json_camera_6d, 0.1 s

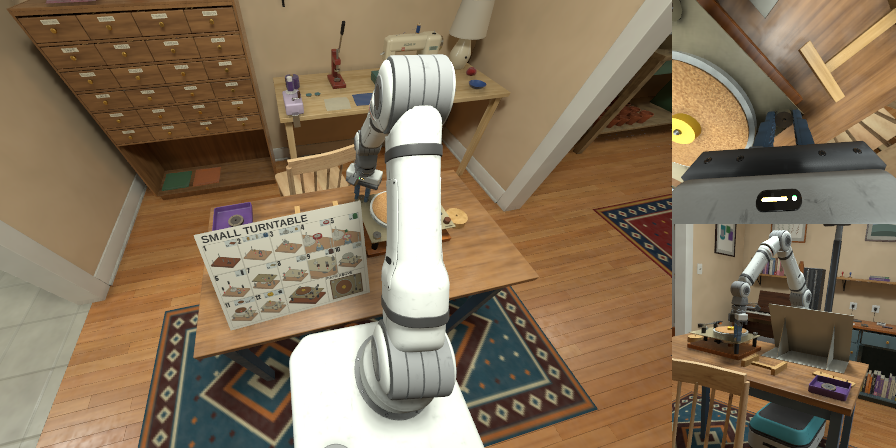R 93 -98 899, 0 62 78, -91 -32 26, 24. Base. Head -11 51. Camera 1546, 0 -62 -78
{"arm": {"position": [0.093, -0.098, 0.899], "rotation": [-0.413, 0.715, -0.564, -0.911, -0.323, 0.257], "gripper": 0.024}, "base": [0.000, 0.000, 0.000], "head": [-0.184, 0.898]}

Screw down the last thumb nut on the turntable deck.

{"arm": {"position": [0.093, -0.098, 0.899], "rotation": [-0.431, 0.709, -0.559, -0.902, -0.338, 0.268], "gripper": 0.017}, "base": [0.000, 0.000, 0.000], "head": [-0.184, 0.898]}
